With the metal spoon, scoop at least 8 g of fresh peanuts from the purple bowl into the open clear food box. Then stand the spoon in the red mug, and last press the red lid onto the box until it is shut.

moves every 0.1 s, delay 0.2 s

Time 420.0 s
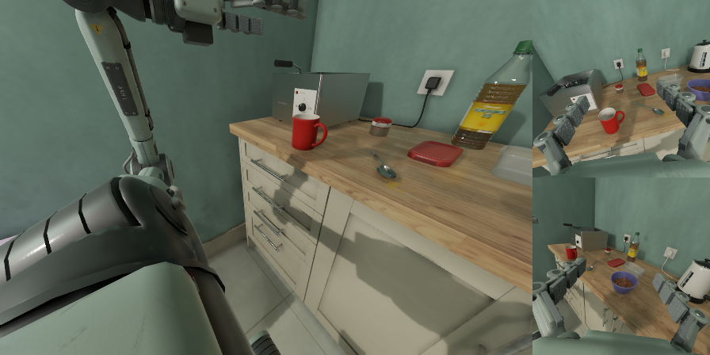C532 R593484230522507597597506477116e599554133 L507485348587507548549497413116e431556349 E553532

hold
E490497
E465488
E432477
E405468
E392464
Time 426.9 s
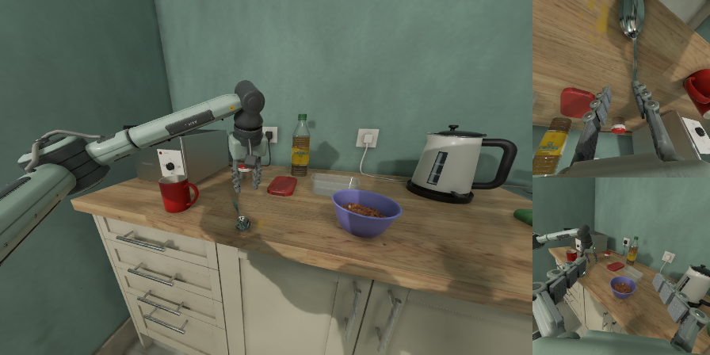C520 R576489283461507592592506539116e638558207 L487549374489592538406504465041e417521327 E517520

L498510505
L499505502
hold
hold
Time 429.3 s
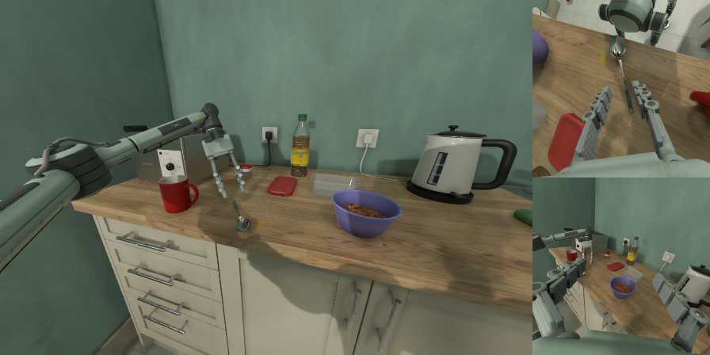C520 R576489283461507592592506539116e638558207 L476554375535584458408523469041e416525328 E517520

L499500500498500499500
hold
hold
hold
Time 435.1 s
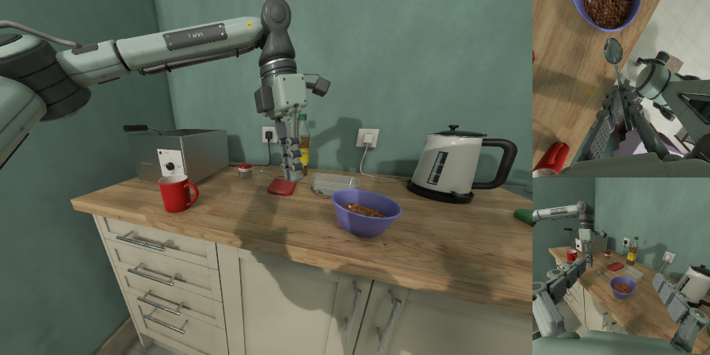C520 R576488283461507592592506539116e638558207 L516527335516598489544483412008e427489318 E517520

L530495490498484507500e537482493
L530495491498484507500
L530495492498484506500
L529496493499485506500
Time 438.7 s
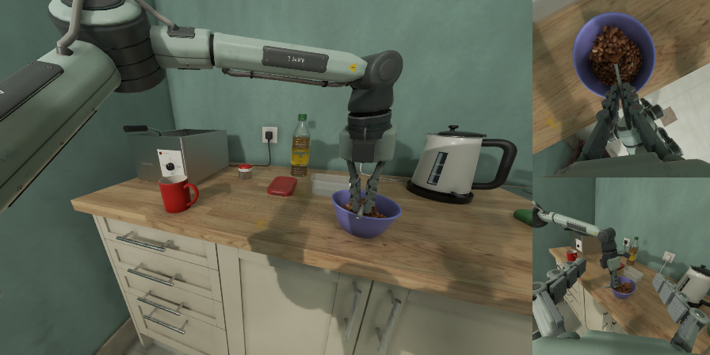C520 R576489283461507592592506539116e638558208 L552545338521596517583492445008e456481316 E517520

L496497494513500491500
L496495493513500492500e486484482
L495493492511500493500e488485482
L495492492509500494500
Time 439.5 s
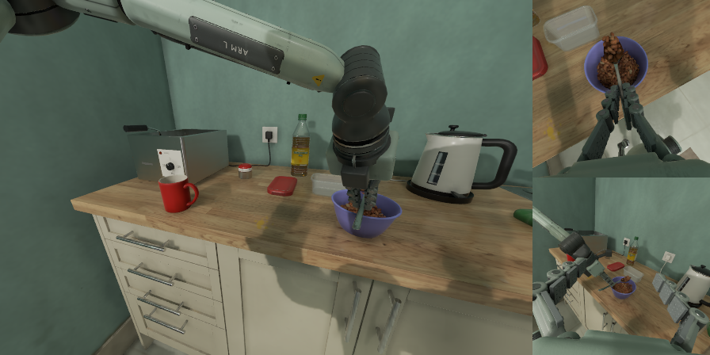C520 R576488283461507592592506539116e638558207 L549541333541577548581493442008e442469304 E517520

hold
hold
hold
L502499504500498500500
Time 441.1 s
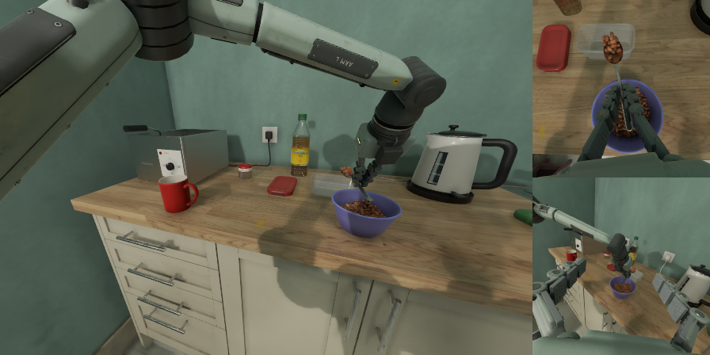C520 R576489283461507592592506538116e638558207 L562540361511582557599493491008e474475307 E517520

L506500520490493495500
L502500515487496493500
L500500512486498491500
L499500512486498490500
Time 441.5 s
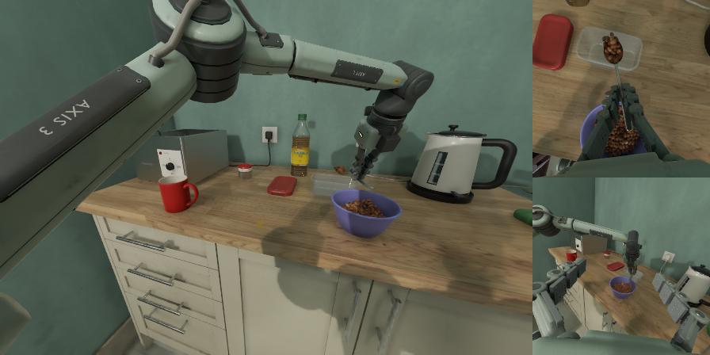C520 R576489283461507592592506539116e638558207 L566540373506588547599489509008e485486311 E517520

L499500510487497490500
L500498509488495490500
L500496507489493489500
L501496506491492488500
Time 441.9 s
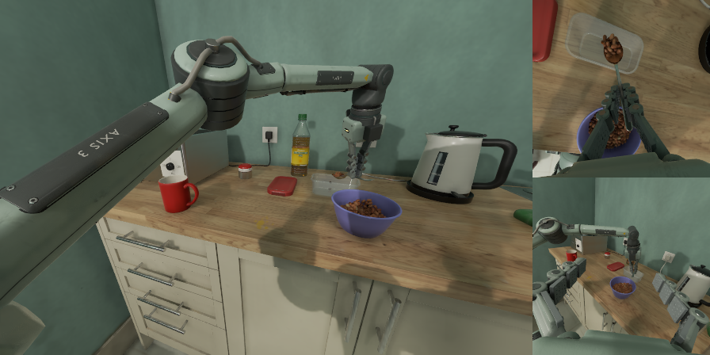C520 R576489283461507592592506539116e638558207 L566540378518595527596477517008e484494317 E517520

L500495506492491487500
L500494505491491487500
L499496505491491487500
L499496506491491487500
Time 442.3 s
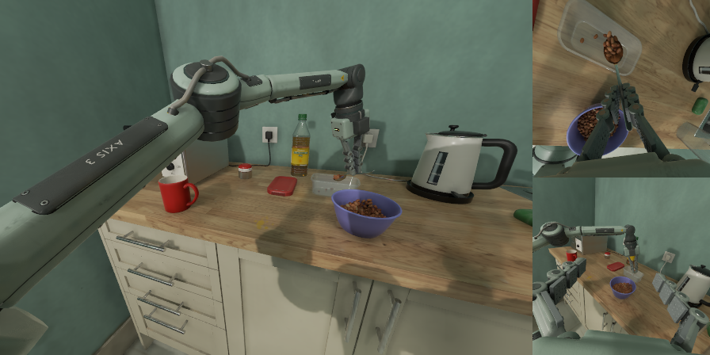C520 R576489283461507592592506539116e638558207 L567538381533593515587464533008e480497321 E517520

L498496506491491487500
L497496506491491487500
L497497506491491487500
L496497506491491487500
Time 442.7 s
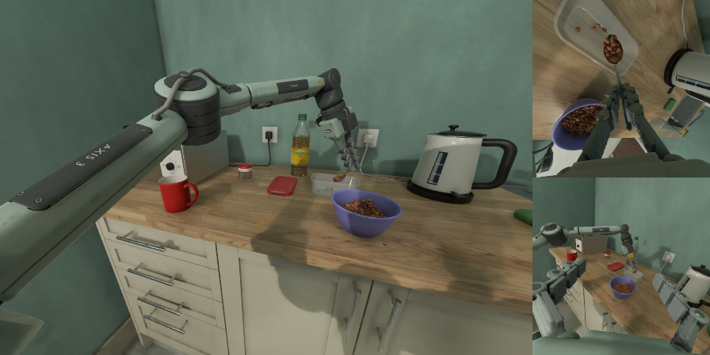C520 R576489283461507592592506539116e638558207 L566536383549587508573454550008e472500325 E517520

L496498506491491488500
L496498506491491488500
L496498506492492490500
L497499504494495492500
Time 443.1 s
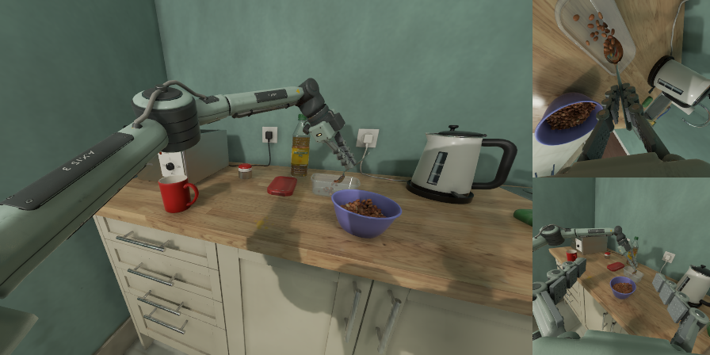C520 R576489283461507592592506539116e638558207 L565535386564576505555449566008e461504329 E517520

L498499502497497495500
L499499501498498498500
L500500500499499499500
hold
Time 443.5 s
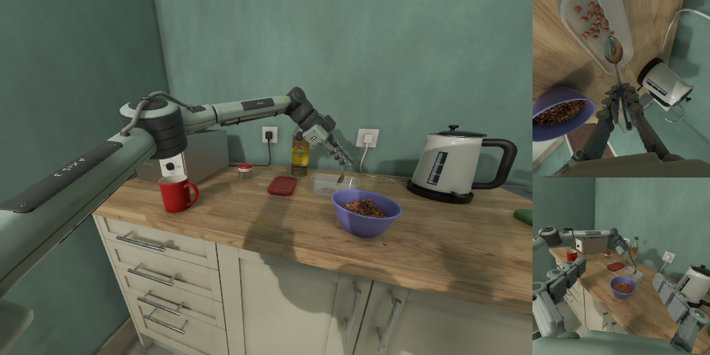C520 R576489283461507592592506539116e638558207 L563535388573568504543450575008e455507330 E517520

hold
hold
L499493500501503501500
L499485499502506503500
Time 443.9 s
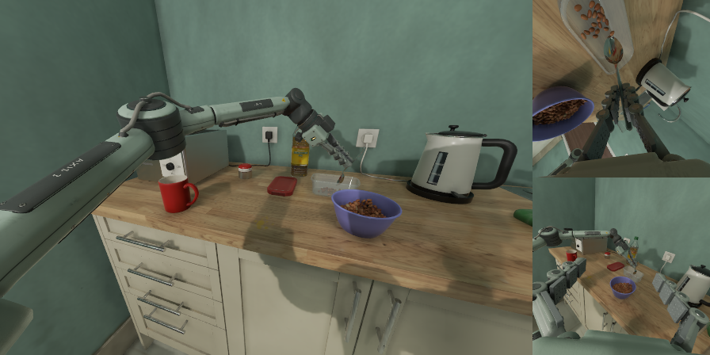C520 R576489283461507592592506539116e638558207 L563535388574568504541450576008e454507331 E517520

L499475498503509505500
L499469496504512506500
L497473489504515506500
L496482483504516506500
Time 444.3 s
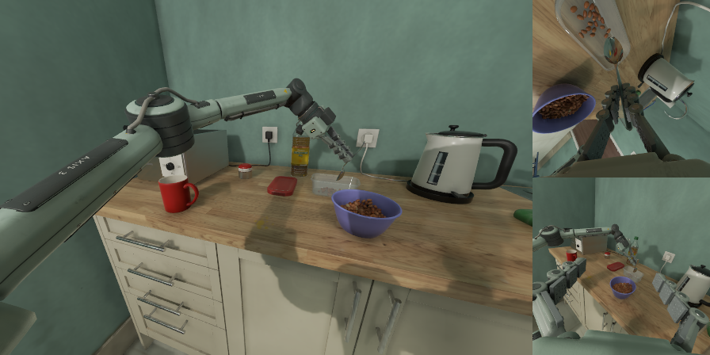C520 R576489283461507592592506539116e638558207 L563528388571570500550450571008e460505329 E517520

L493491478505516507500
L491499473505516508500
L491502471504516507500
L490502472504516507500
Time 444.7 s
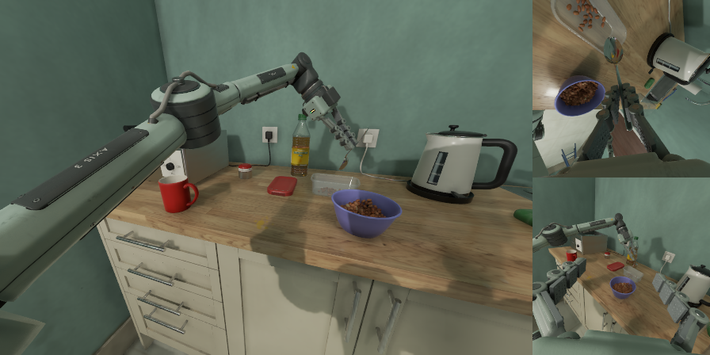C520 R576489283461507592592506539116e638558207 L560520381562578489570452553008e471501325 E517520

L490502472504516507500e492489496
L490502472504516507500e494489496
L490501472504516507500
L490502473504516507500
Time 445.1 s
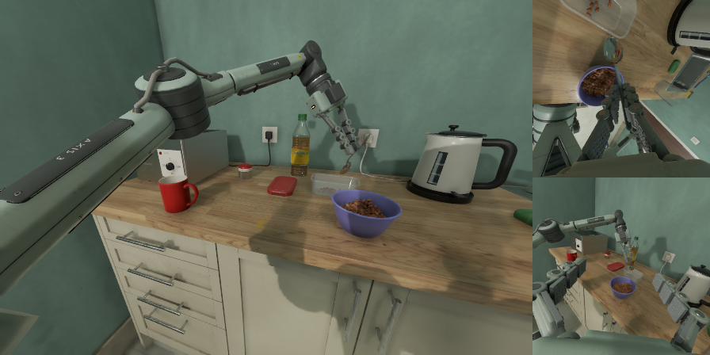C520 R576489283461507592592506539116e638558207 L556521368550585481585457531008e467497324 E517520

L490501474504516507500
L490501474504516507500
L490501473505516507500
L490501474504516507500
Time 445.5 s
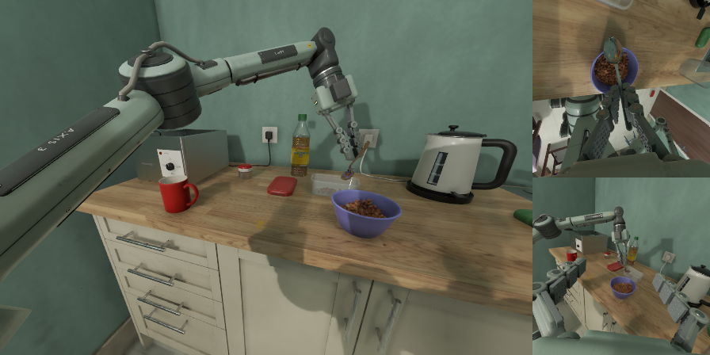C520 R576489283461507592592506539116e638558208 L552521356535591477594466506008e465493323 E517520

L490501475504516507500
L490501475504516507500
L490500475504515507500
L490500476504515507500
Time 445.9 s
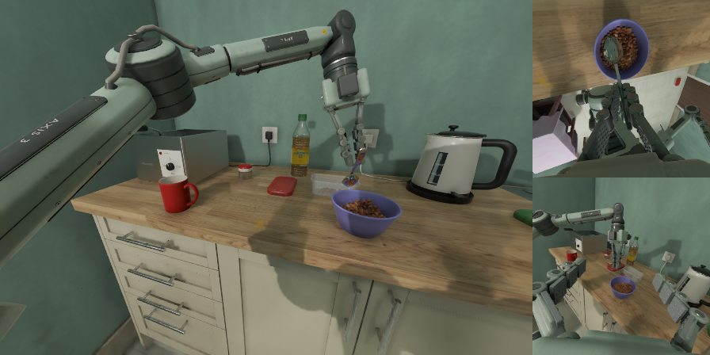C520 R576489283461507592592506539116e638558207 L547522344519595477595476480008e463489321 E517520

L492502479503515507500
L494505483502513507500
L499510493499509506500
L504515504497505505500
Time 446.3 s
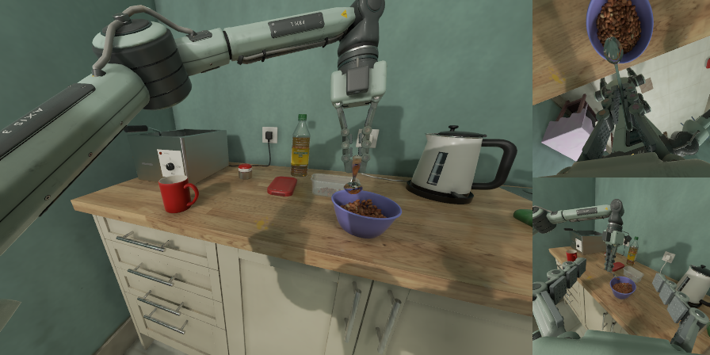C520 R576489283461507592592506539116e638558208 L543523334504598480590488457008e464486319 E517520

L508520511495502504500
L509521513495500503500
L508519512
L506517510
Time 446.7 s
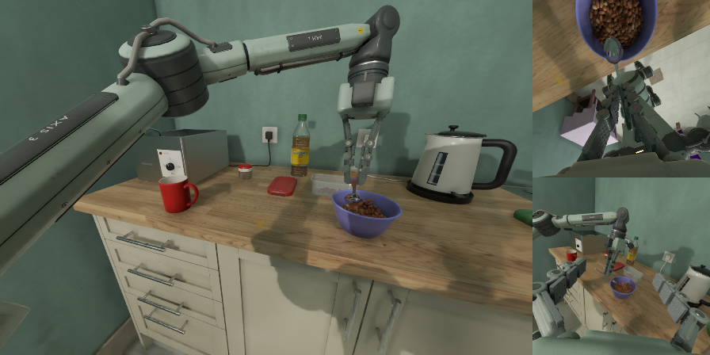C520 R576489283461507592592506539116e638558207 L544529334494597477586493449008e470490320 E517520

L504515508502500499500e502503501
L504515506502500499500
L504514505503500498500
L503514505503500498500
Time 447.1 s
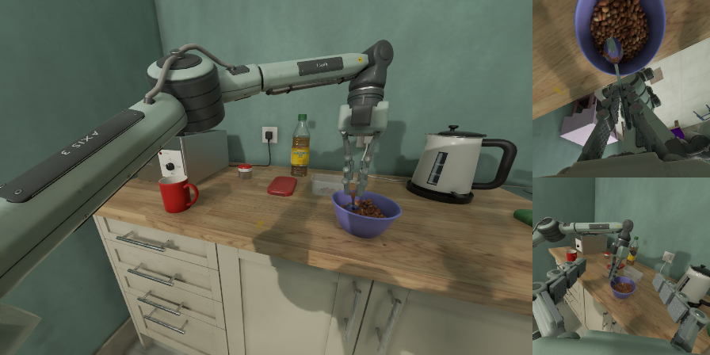C520 R576489283461507592592506539116e638558207 L547537338493597475586493449008e475494321 E517520

L501512503505500497500
L500510502508500495500
L500506500510500494500
L500503500510499493500
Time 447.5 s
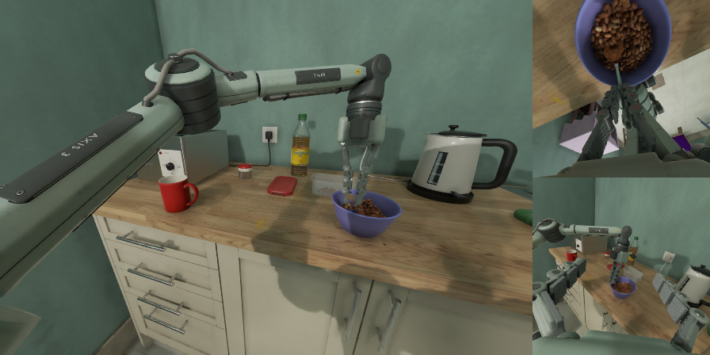C520 R576489283461507592592506539116e638558207 L548543340496598481586493449008e472495322 E517520

L500500500510499493500
L500499500510500493500
L499499500511500493500
L499498499512500493500
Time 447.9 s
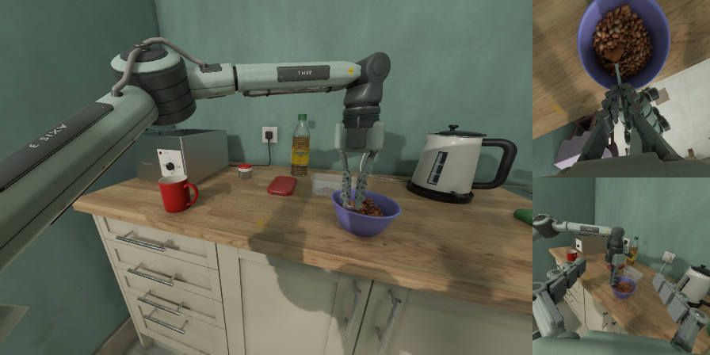C520 R576489283461507592592506539116e638558207 L548544340506600496585493448008e462491323 E517520

L498499498513500492500
L498499497513500491500
L497499496513500491500
L497499495514500491500
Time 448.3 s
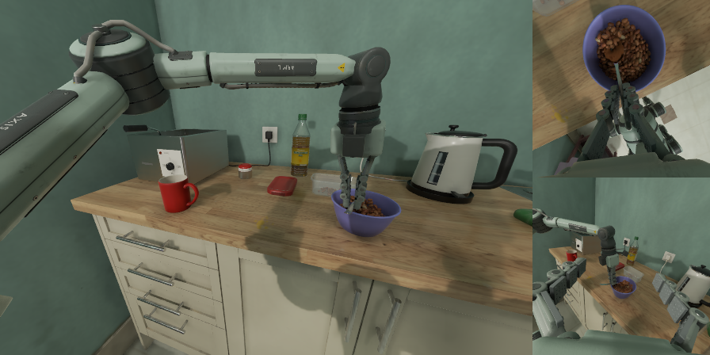C520 R576489283461507592592506539116e638558207 L548544340518597515585493447008e453488321 E517520

L496498494513500492500e481488490
L495496493512500493500
L495494492510500493500
L495493492508500494500
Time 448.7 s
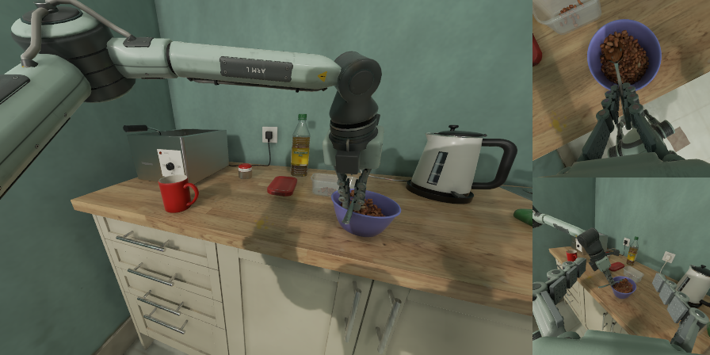C520 R576489283461507592592506539116e638558207 L547544338531588535584493446008e443483318 E517520

L496494494506501497500
L498496496504500498500
L499498498
hold
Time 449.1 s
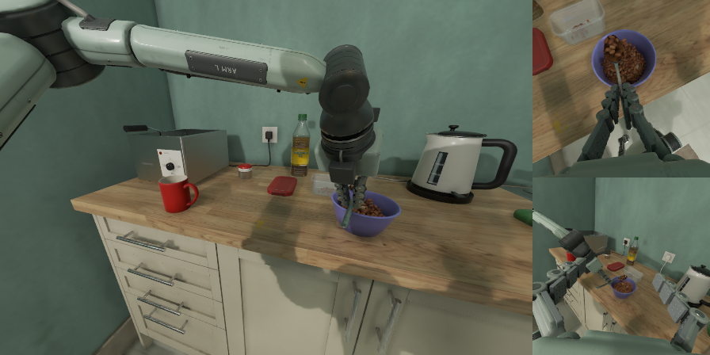C520 R576489283461507592592506539116e638558207 L545541335538580546583493444008e437480314 E517520

hold
hold
hold
hold
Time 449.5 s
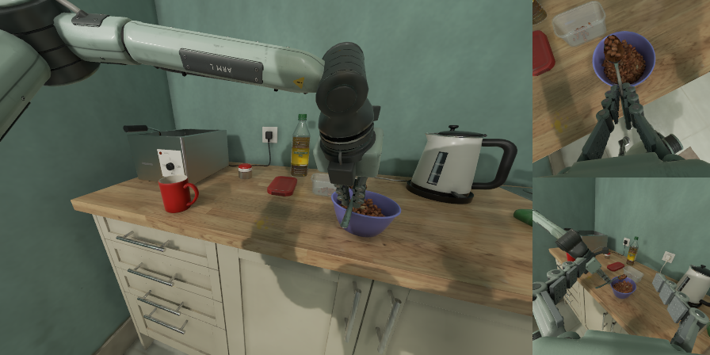C520 R576489283461507592592506539116e638558207 L544541334539579548583493444008e437480314 E517520

L502500503501498500500
L505500507500496500500
L509499513499492500500
L513499520499489500500
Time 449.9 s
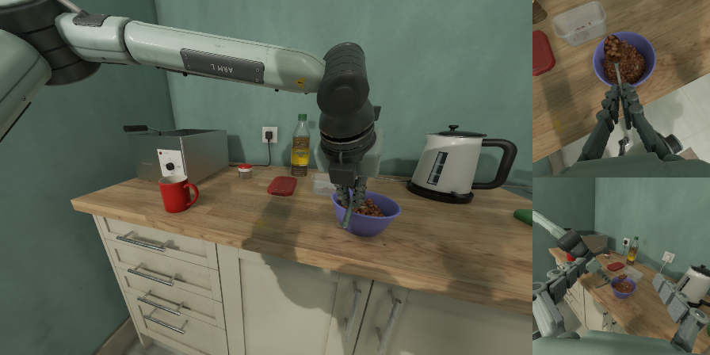C520 R576489283461507592592506539116e638558207 L545541335538579549583493445008e438479314 E517520

L516499526499485500500
L518499529499483500500e537497498
L520500531499482500500e540499498
L520499533499482500500e541504499
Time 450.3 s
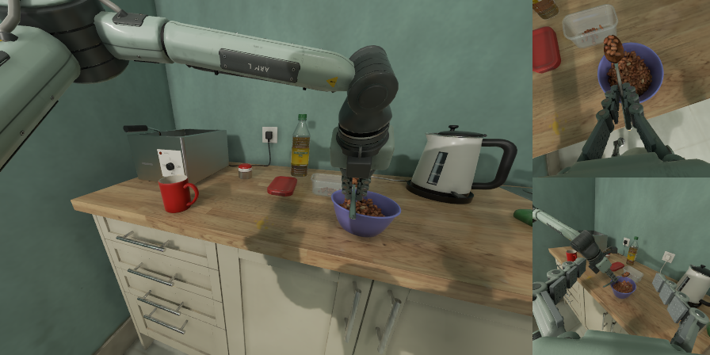C520 R576489283461507592592506539116e638558207 L550540343529580552592493460008e448479314 E517520

L520499535499482500500e542508499
L521499535499483500500
L519499532498484499500
L516499530497486498500
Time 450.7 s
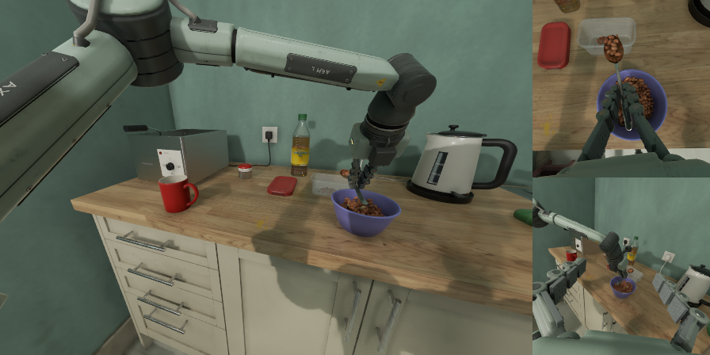C520 R576489283461507592592506538116e638558207 L559540358513582556599493487008e467481314 E517520

L511499525494490496500
L507500520490494494500
L503500516487496493500
L500501513486498492500
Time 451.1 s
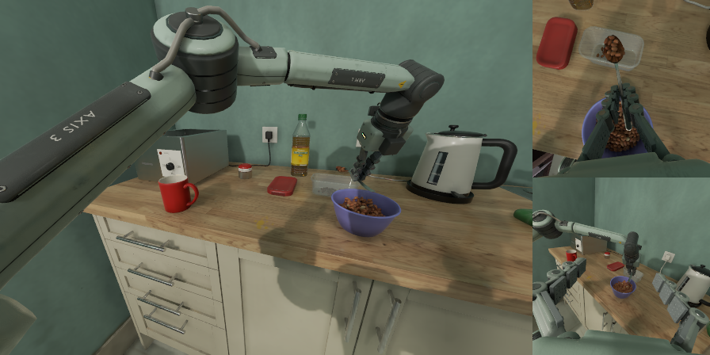C520 R576489283461507592592506538116e638558207 L566540371503586551599491509008e482488314 E517520

L499500510486498490500
L499499510486497490500
L500498509488495489500
L501497507490493488500
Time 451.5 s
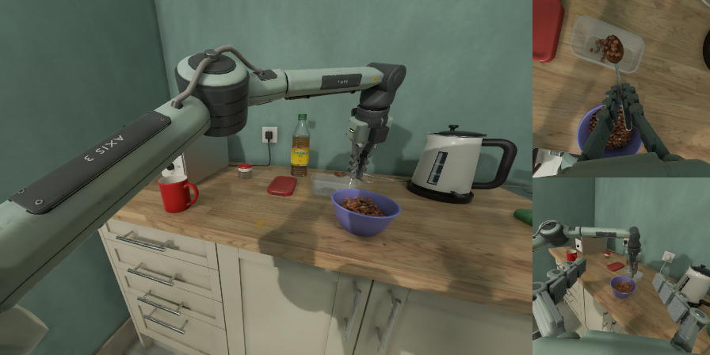C520 R576489283461507592592506539116e638558207 L567540376513594531597481517008e484496318 E517520

L500495506491492488500
L500495506490491488500
L500496506491491487500
L499496506491491487500
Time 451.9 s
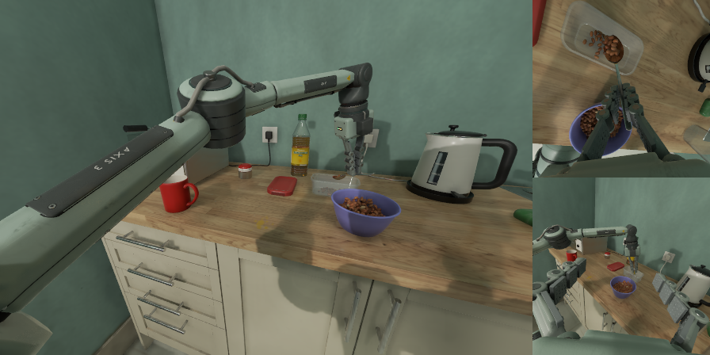C520 R576489283461507592592506539116e638558207 L567539380527595517590469530008e483500322 E517520

L498495505491490487500
L498496506491490487500
L498497506491491487500
L497497506491491487500
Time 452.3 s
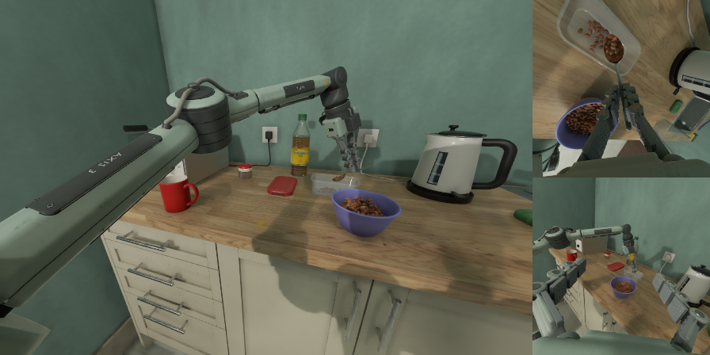C520 R576489283461507592592506539116e638558207 L566537382544589509577458548008e475503325 E517520

L496497506491491487500
L496497506491491487500
L496498506491492489500
L496498505492493490500
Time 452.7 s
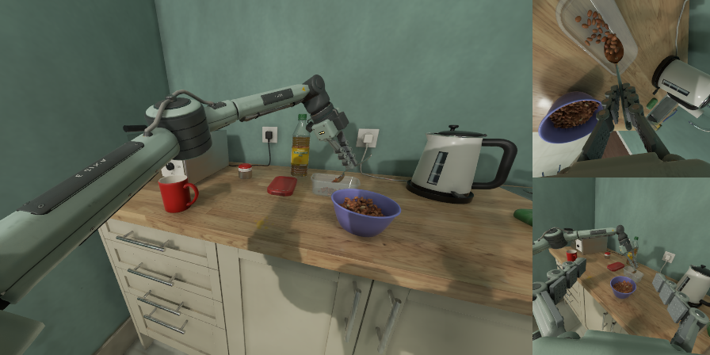C520 R576489283461507592592506539116e638558207 L565535385560580504559452565008e465507330 E517520

L497499503495494492500
L498499503497496495500
L499500502498499498500
L500500500499500499500
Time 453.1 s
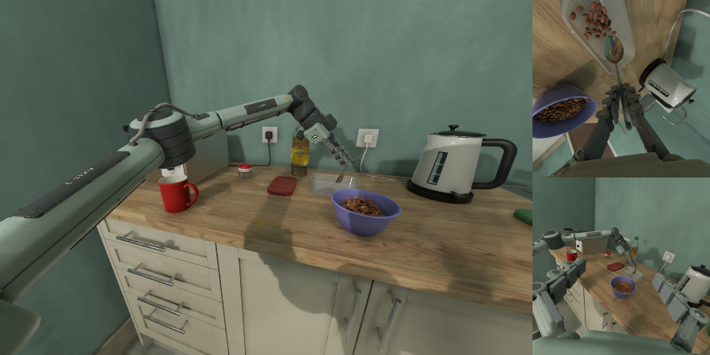C520 R576489283461507592592506539116e638558207 L563535387571570503544452576008e456511332 E517520

L500500499
hold
hold
L501494501499498500500
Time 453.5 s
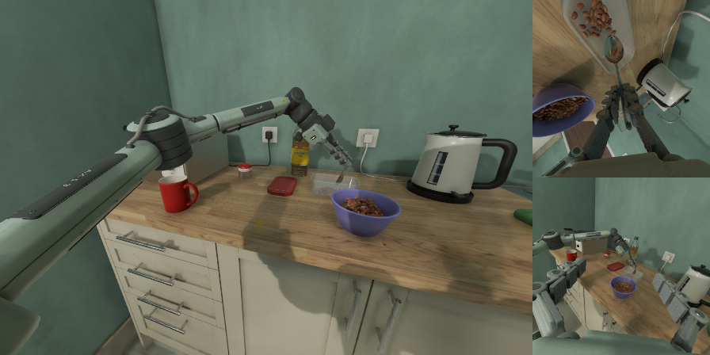C520 R576489283461507592592506539116e638558207 L563534388573568503542452578008e455512332 E517520

L502485502498496501500
L503473503496493501500
L503464504495490501500
L496464503494489501500
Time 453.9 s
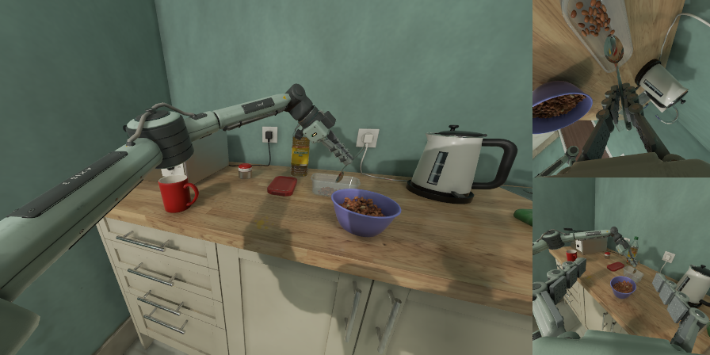C520 R576489283461507592592506539116e638558207 L563531388573569504539454580008e457510332 E517520

L487469501494489501500
L474479500495491501500
L462488498495493501500
L455494496496494501500
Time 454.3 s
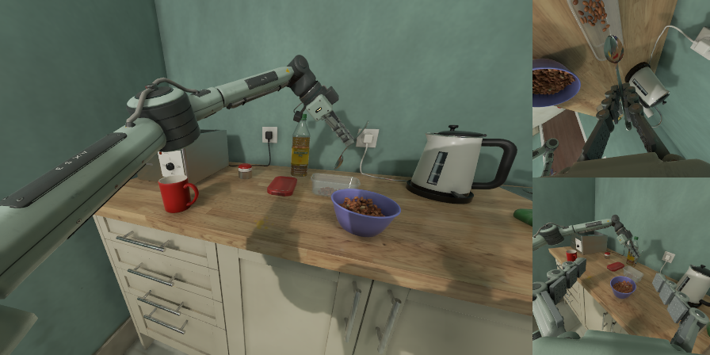C520 R576489283461507592592506539116e638558207 L561517389570570509527462589008e460502328 E517520

L452497494496494501500e452493494
L452498494496494501500
L452498494495494501500
L451498495495494501500
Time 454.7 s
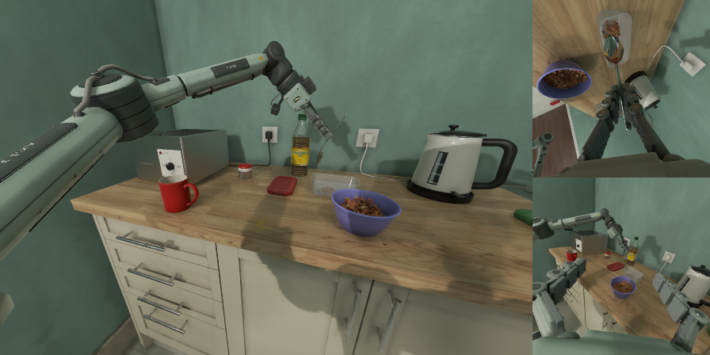C520 R576489283461507592592506539116e638558207 L543513388568572513517468593008e441498326 E517520

L451498495496494501500
L451498495496494501500
L451498495496494502500
L451498495496494502500
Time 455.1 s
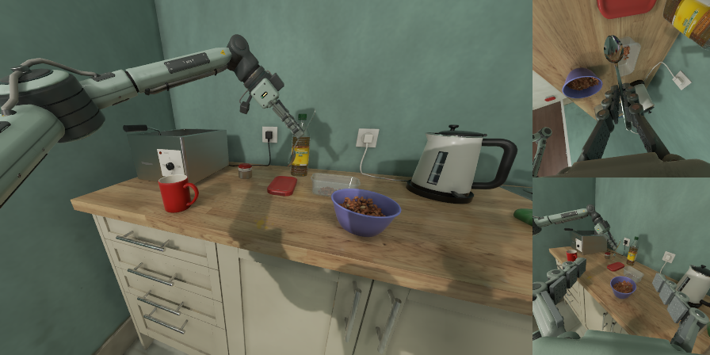C520 R576488283461507592592506539116e638558207 L521512385567573515507474596008e422498322 E517520

L451498495495494501500
L451498495495494501500
L451499496496494501500
L451499496496494501500
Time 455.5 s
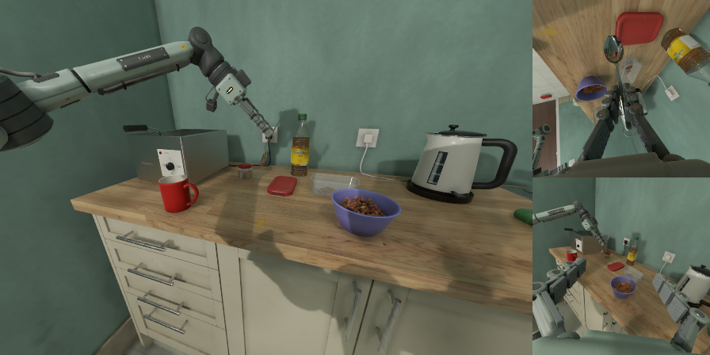C520 R576488283461507592592506539116e638558207 L499511383564575517498480598008e407501316 E517520

L450499496496494502500e478504484
L451498496496494502500e480503484
L451498495496494501500e481506485
L450499495496494501500
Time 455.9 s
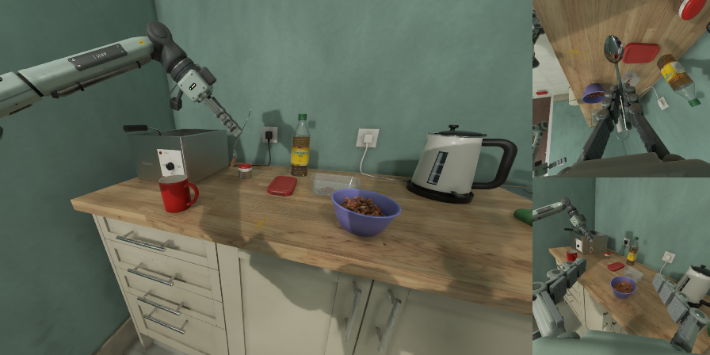C520 R576488283461507592592506539116e638558207 L477510381561577518488486598008e396504308 E517520

L450499496496494501500
L454499496496494501500
L460499497497495501500
L470499498498496501500
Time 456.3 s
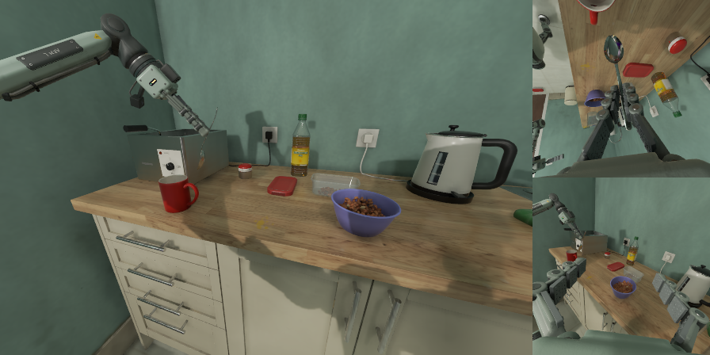C520 R576489283461507592592506539116e638558207 L454510379559579520479492597008e388507302 E517520

L481499499
L492499500499499501500
hold
L501500500
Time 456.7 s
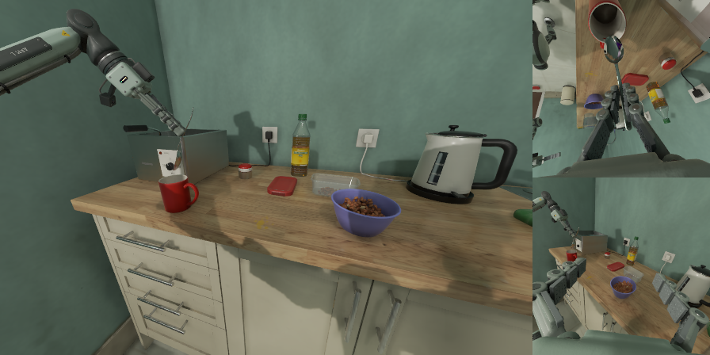C520 R576489283461507592592506539116e638558207 L440510378557580520473495596008e384510299 E517520

hold
L500501500
L500505500
L499510500
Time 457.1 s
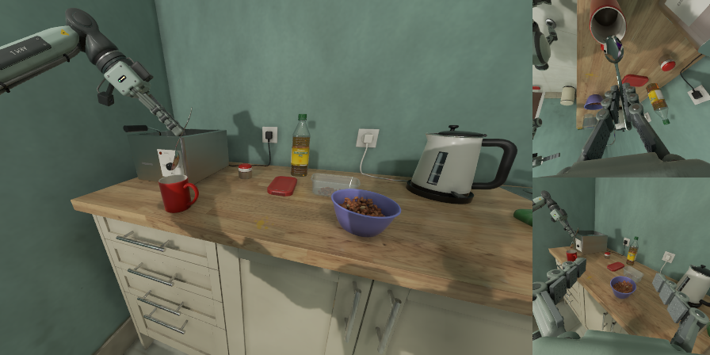C520 R576489283461507592592506539116e638558207 L440510378556580520473495596008e384509299 E517520

L498519500500500501500
L498527500
L498530499499500501500
L497531499
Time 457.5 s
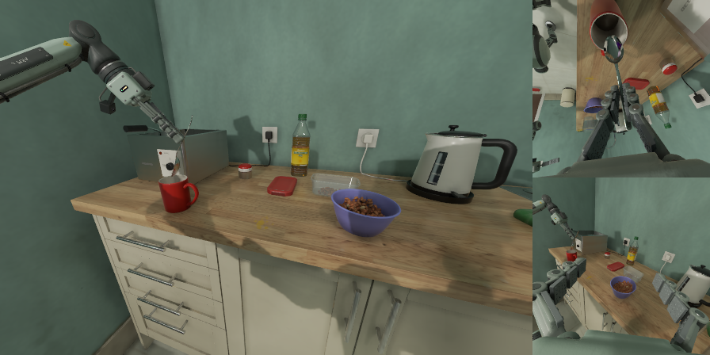C520 R576489283461507592592506539116e638558207 L440516378555581520472495596008e383512298 E517520

L497531499
L497529500e492510491
L497523499
L498516499
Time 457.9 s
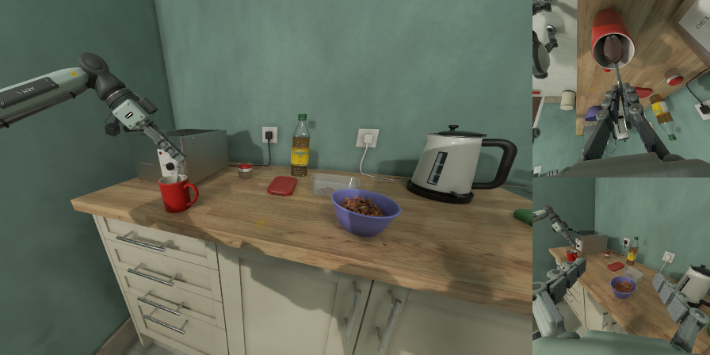C520 R576489283461507592592506539116e638558207 L438530377555581520472495596008e379519295 E517520

L498510500
L499506500
hold
hold
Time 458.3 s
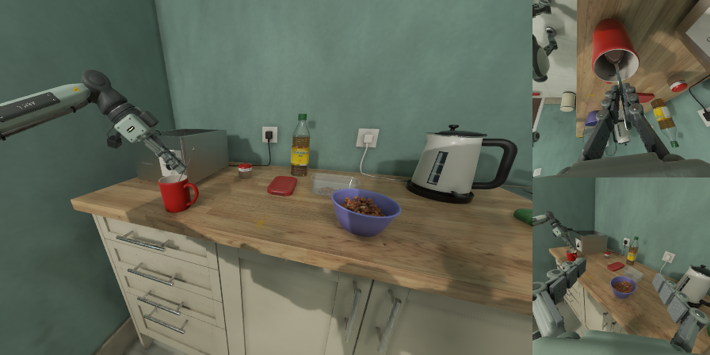C520 R576488283461507592592506539116e638558207 L438536377555581520473496596008e377521292 E517520

L500500500
hold
L500500500500500500527
hold
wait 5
